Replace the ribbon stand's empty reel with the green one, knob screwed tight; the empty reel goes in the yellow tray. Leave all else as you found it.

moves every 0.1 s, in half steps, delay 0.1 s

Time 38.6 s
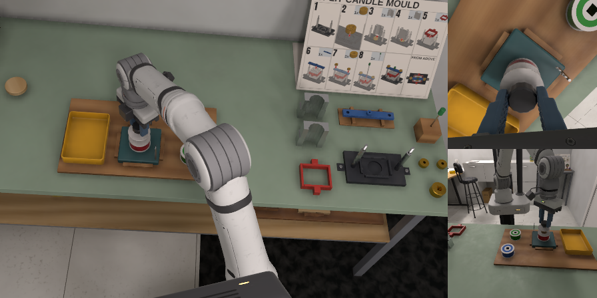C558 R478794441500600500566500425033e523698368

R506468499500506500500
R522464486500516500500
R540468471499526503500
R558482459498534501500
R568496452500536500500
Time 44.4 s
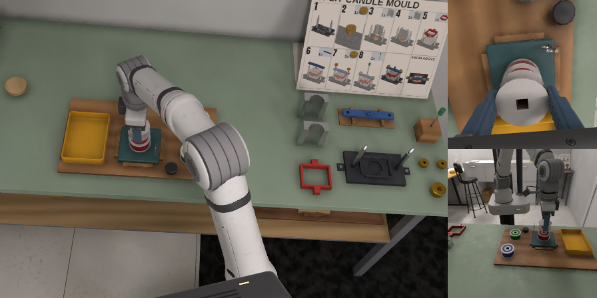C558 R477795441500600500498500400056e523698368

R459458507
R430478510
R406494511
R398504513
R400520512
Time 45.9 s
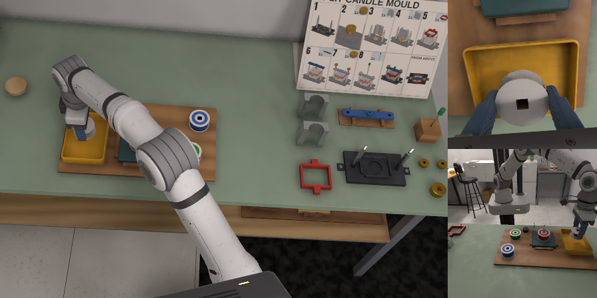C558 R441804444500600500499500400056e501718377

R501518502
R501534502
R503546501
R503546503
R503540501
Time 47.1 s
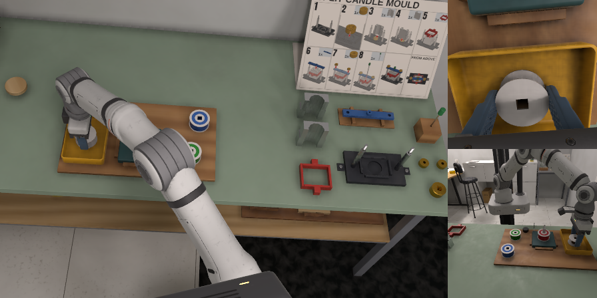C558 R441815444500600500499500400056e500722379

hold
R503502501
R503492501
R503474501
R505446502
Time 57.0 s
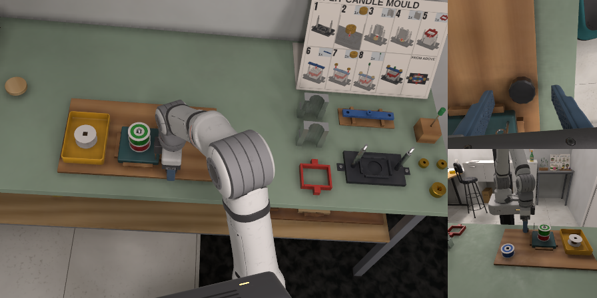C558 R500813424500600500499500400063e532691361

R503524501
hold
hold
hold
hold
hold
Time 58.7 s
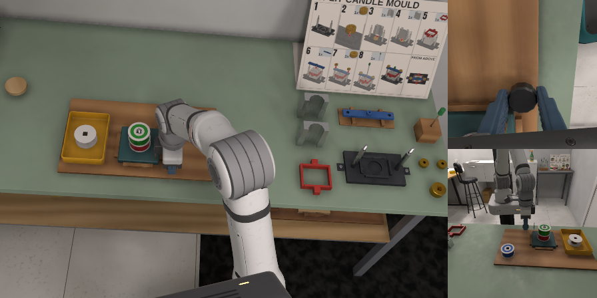C558 R500809424500600500507500400033e532691361

R492422510500460500500
R481428517498460501500
R470436527498460501500
R458456539500460500500
R446480546500460500500
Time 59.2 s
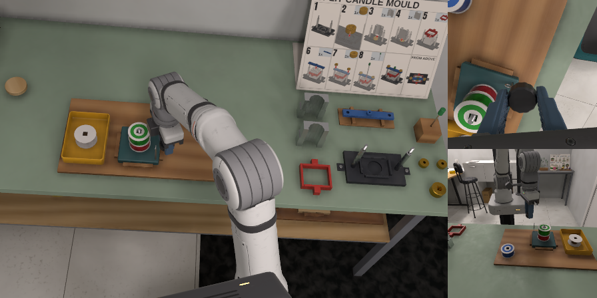C558 R493789429500600500544500410033e533688356

R438498552500460500500
R436506553500460500500
R446514546500464500500
R462524532500472500500
R479524521501482502500
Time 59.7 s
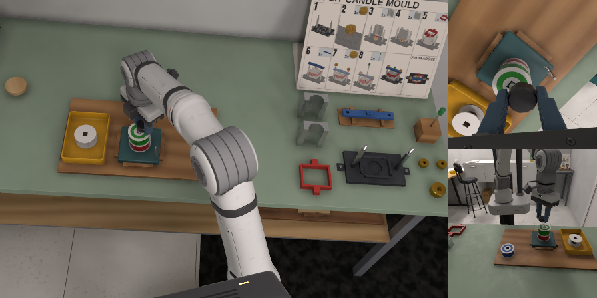C558 R480790439501600499569499428033e526695365

R492514510501492502500
hold
hold
hold
R503510501
R502518499
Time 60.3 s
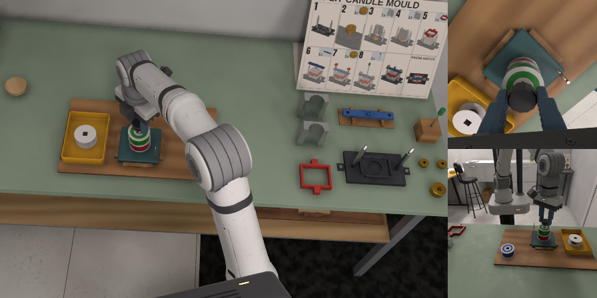C558 R477792441500600500573500432033e523698367

R502522499
R503520501
hold
hold
R501508502500544500500
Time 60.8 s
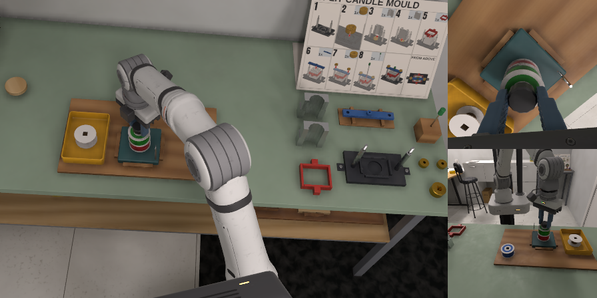C558 R478795441500600500573500432033e523698368

R501508502498588501500
R501508502498610501500
R501508502500612500500
R501508502500614500500
R501508502499614503500
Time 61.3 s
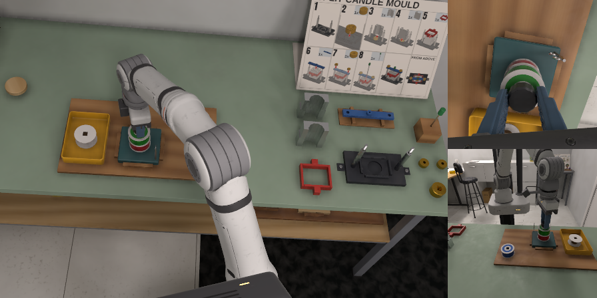C558 R478795441500600500514500401033e523698368

R501508502499614503500
R501508502501614502500
R501508502500614500500
R501508502498614501500
R501508502499614503500
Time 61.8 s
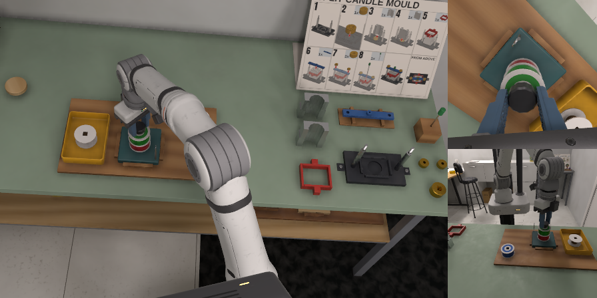C558 R478795441500600500424500435033e523698368

R501508502501612502500
R501508502499612503500
R501508502499614503500
R501508502499614503500
R501508502499614503500
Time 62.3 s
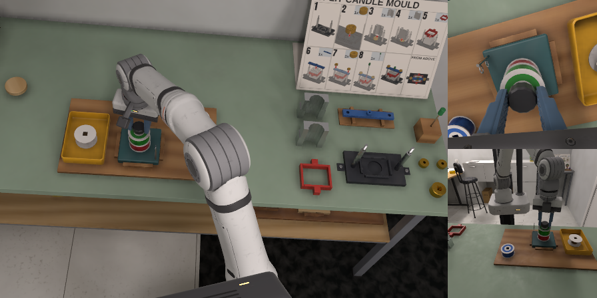C558 R478795441501600500404501529033e523699368

R501508502501614502500
R501508502501614502500
R503508501501614502500
R503508501501614502500
R503508501501614502500
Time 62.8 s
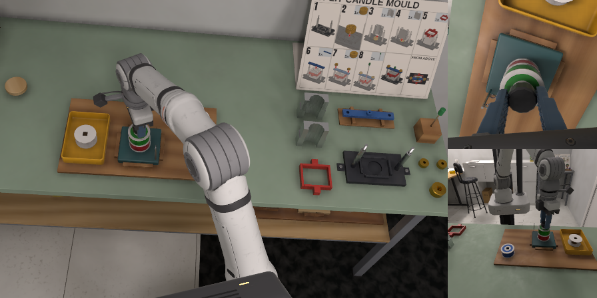C558 R478795441501600499483501599033e523699369

R503508501501614502500
R503508501501614502500
R503508501501606502500
R503508501500568500500
R503508501500528500500
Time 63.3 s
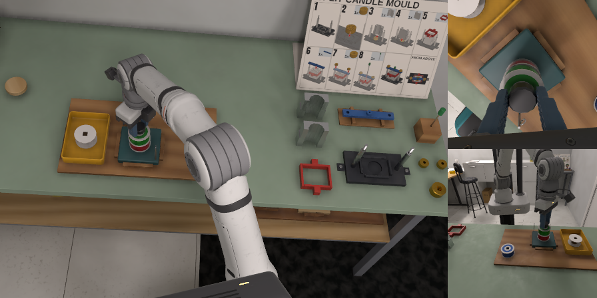C558 R478795441500600500565501576033e523698368

hold
hold
R503508501500500500510
hold
hold
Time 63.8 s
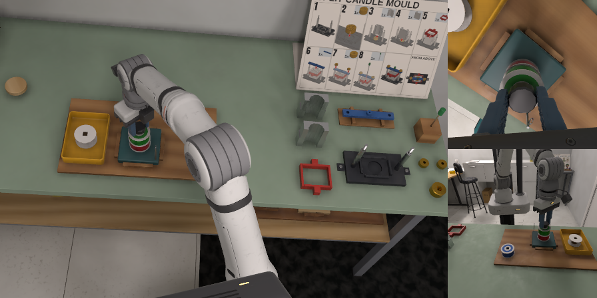C558 R478795441500600500574500567034e523698368

hold
R501502502500494500500
R501502502500454500500
R501502502499410498500
R503502501499388498500
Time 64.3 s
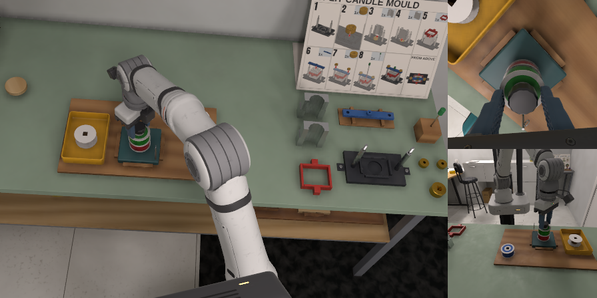C558 R477796441500600500550500587043e523699368

R503502501500384500500
R503502503500384500500
R503502503500382500500
R501504502500382500500
R501504502500382500500
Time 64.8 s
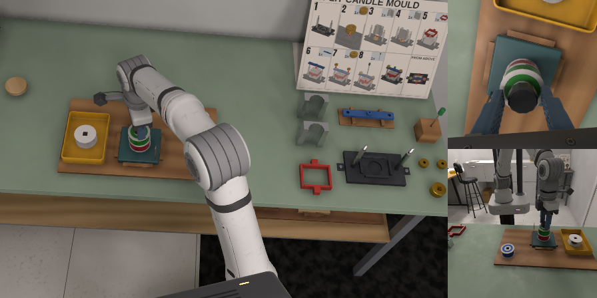C558 R478796441500600500459500591043e523698368

R501502502500384500500
R503502503499384498500
R503502503499384498500
R503504501500382500500
R501504502500382500500
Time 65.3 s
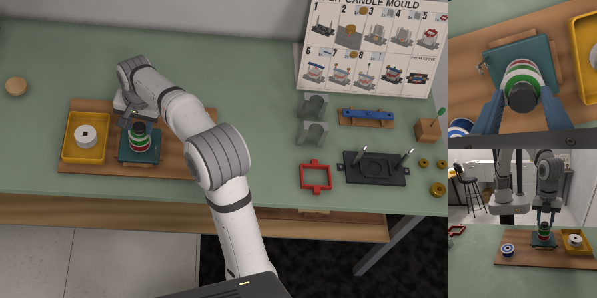C558 R478796441500600500401500511043e523698368

R501502502500382500500
R501502502499384498500
R503504501499384498500
R503504501500382500500
R502504504500382500500
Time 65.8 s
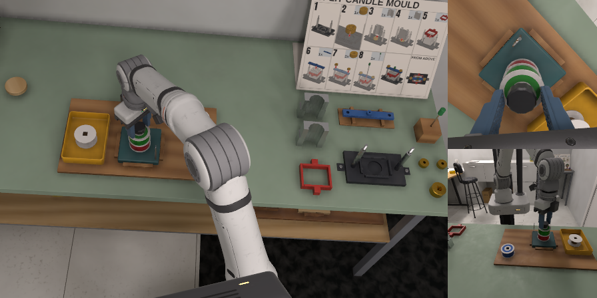C558 R477796441500600500441500419043e523698368

R502502504500382500500
R503502501499384498500
R503502501500384500500
R501502502500382500500
R502502504500382500500
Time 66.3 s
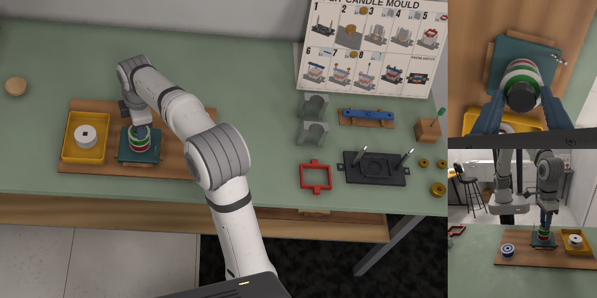C558 R477796441500600500540500408043e523698368

R502504504500382500500
R503504501500384500500
R503502501502392499500
R503502501502430499500
R501502502500472500500
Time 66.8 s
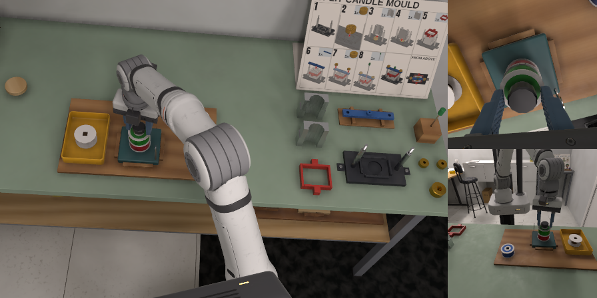C558 R478795441500600500599500487043e523698368

hold
hold
R503504503500500500460
R503504503500500500460
R503504501500500500460
R503502501498500501461
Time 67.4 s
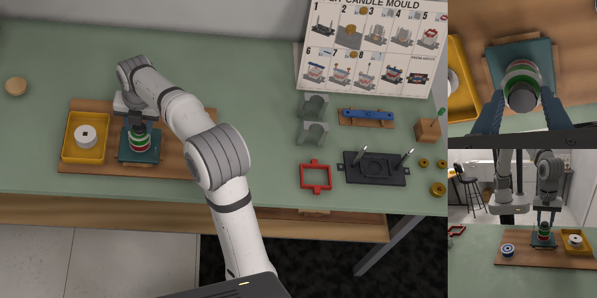C558 R478796441500600500599500489039e523698368

hold
hold
R501502502500508500500
R501502502500546500500
R501502502501588502500
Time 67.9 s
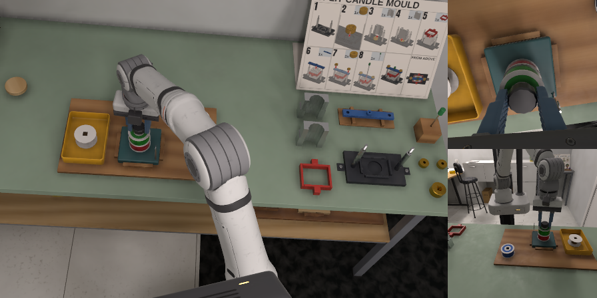C558 R478796441500600500599500487033e523699368

R501502502501612502500
R501502502501618502500
R501502502501618502500
R501502502501616502500
R501502502501616502500
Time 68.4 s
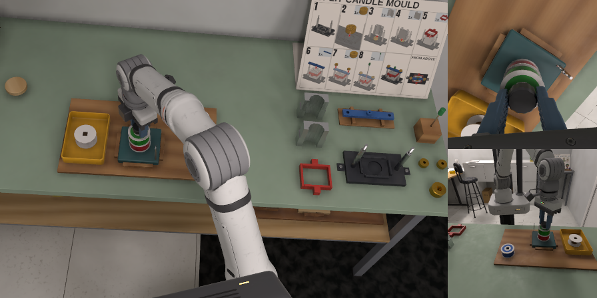C558 R478796441501600500550500413033e523699368

R501502502501618502500
R501502502501618502500
R501502502501618502500
R501502502501618502500
R501502502501618502500
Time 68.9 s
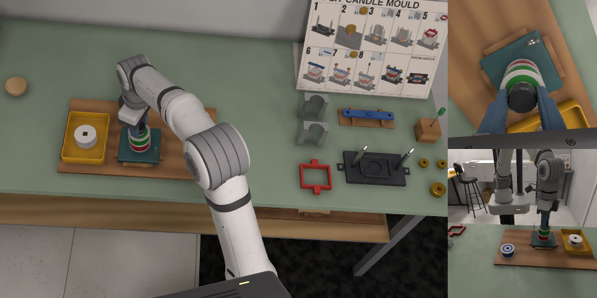C558 R478796441500600499450500413033e523699369

R503502501501616502500
R503502501501616502500
R503502501500618500500
R503502501500618500500
R503502501500618500500
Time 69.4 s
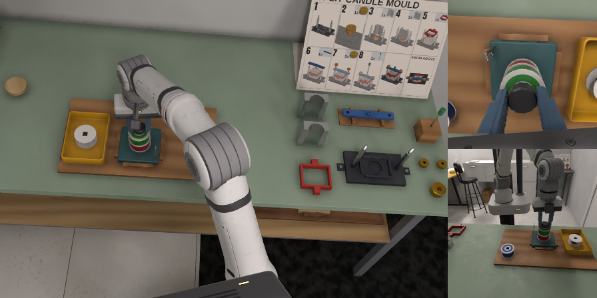C558 R478796441500600500400500500033e523699368

R503502501500616500500
R501502502501616502500
R501502502501618502500
R501502502501618502500
R501502502501618502500
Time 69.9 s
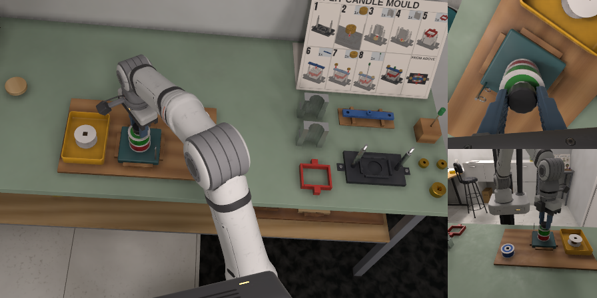C558 R478796441500600500450500586033e523699369

R501502502501618502500
R501502502501616502500
R501502502501616502500
R501502502501610502500
R501502502501572502500
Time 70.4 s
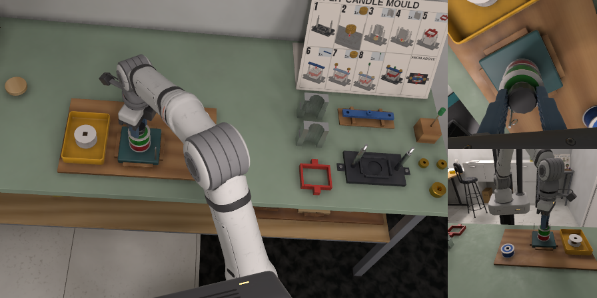C558 R478796441500600499558500582033e523699369

hold
hold
R501502502500500500500
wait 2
R501502502500500500510
hold
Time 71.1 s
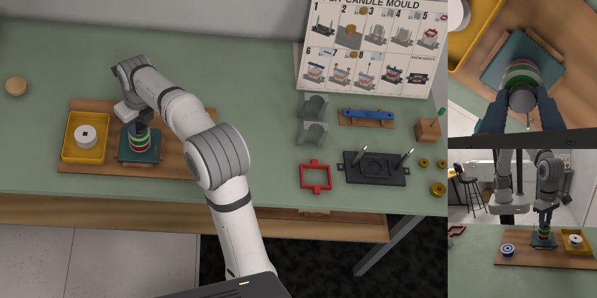C558 R478796441500600500574500567033e523699369

hold
hold
R503504503500492500500
R503504501500454500500
R503504501500412500500
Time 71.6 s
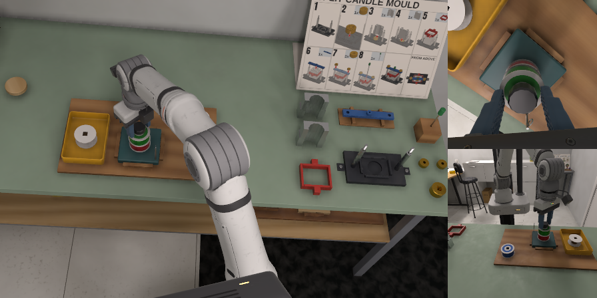C558 R477796441500600500571500571043e523699369

R503502501500388500500
R503502503500384500500
R503502503500382500500
R501504502500382500500
R501504502500382500500
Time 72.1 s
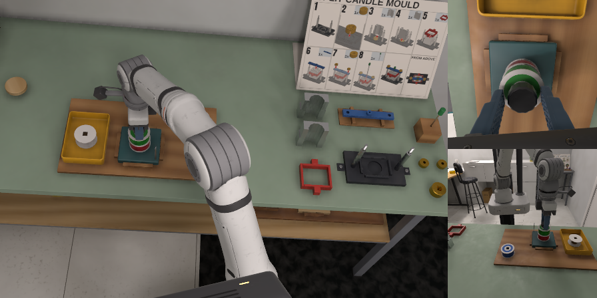C558 R478796441500600500479500598043e523698368

R501504502499384498500
R503504501499384498500
R503502501500382500500
R503502501500382500500
R503502503500382500500
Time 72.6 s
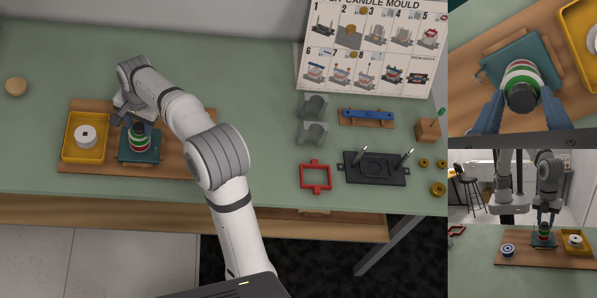C558 R478796441500600500402500521043e523698368

R501504502499384498500
R502504504499384498500
R501502502500382500500
R503502501500382500500
R503502501500384500500
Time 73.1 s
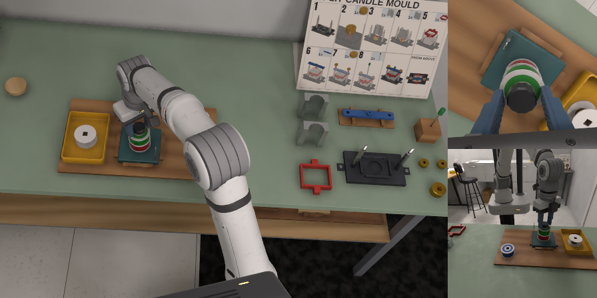C558 R478796441500600500433500426043e523698368

R501504502500384500500
R502504504500382500500
R503502503499382498500
R503502501501382497500
R501504502500384500500
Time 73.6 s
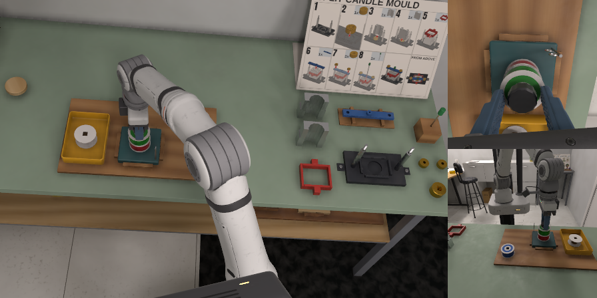C558 R478796441500600500531500405043e523699368

R501504502500384500500
R503502503500384500500
R503502501500382500500
R503502501500390500500
R501504502500428500500
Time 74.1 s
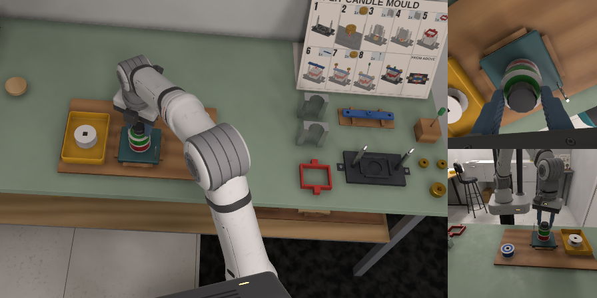C558 R478796441500600500595500468043e523698368

hold
hold
hold
R503502503500500500460
R503502503500500500460
R503502503500500500460
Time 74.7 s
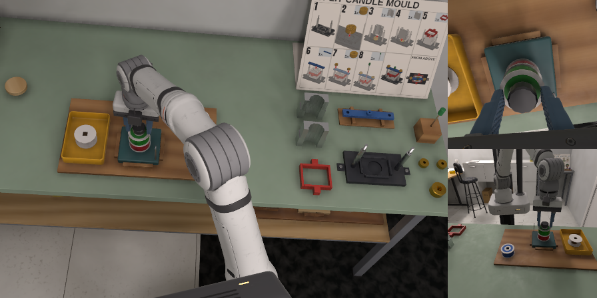C558 R478796441500600500599500490039e523698368

R501504502500500500461
hold
hold
R501504502498526501500
R501504502498570501500
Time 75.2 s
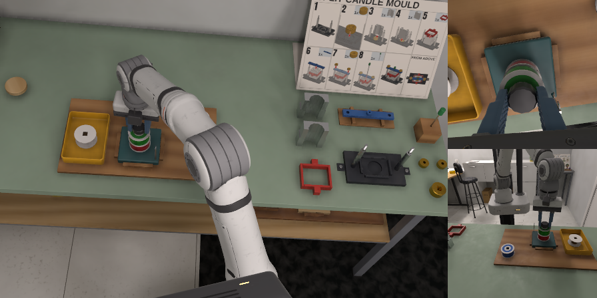C558 R478796441500600500599500488033e523698368

R501504502500604500500
R503504501500614500500
R503504501499616503500
R503504501499618503500
R503504501501618502500
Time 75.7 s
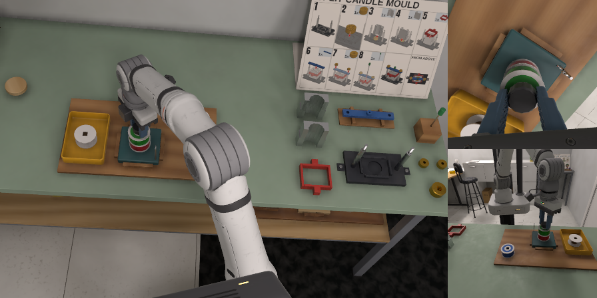C558 R478796441500600500550500414033e523699368

R503504501501618502500
R503504501501618502500
R503504501501616502500
R503504501501616502500
R503504501500618500500
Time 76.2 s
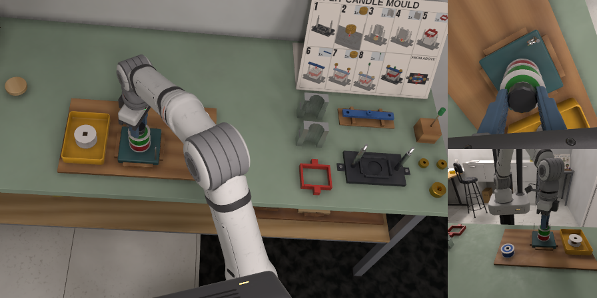C558 R478796441500600500442500419033e523699368

R503504501500618500500
R503504501500618500500
R503504501500616500500
R503504501501616502500
R503504501501618502500
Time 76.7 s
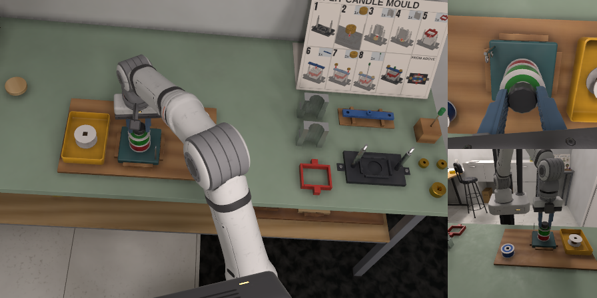C558 R478796441500600500400500499033e523699369

R503504501500618500500
R501504502498618501500
R501504502501618502500
R501504502501616502500
R501504502501616502500
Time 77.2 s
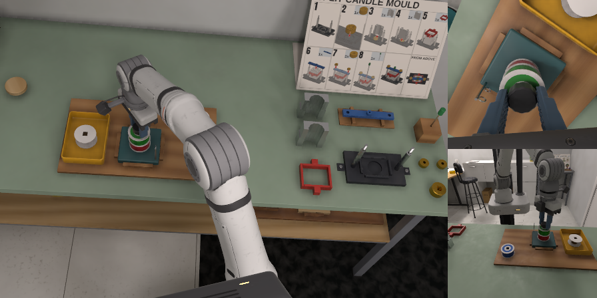C558 R478796441501600500450500587033e523699369

R501504502501618502500
R501504502501618502500
R501504502501618502500
R501504502501618502500
R501504502501592502500
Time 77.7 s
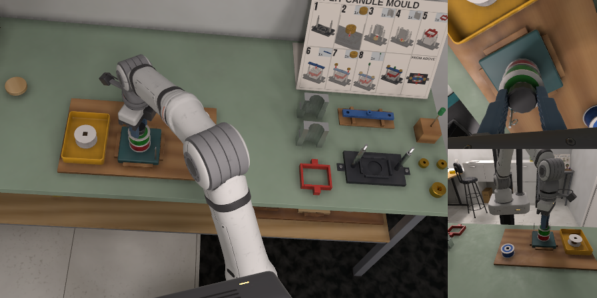C558 R478796441500600499559500581033e523699369

R501504502501548502500
hold
hold
hold
R501504502500498500510
hold
